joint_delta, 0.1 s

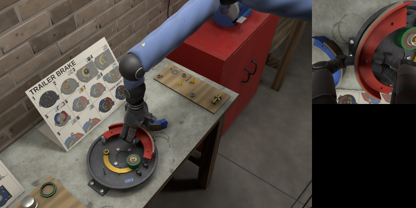R joints 85 23 -107 82 -70 -2 77, 838 -91 64, 0 2 -100, 31 95 2, 34, tips 0 -29 159, 15 27 160, -15 28 160. Torso joints 901. Base. Camera 519 645 1140, 21 -63 -74, -95 -30 -1

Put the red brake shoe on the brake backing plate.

R497500500499503498499485t500516492i500486494m500486494 B500500500
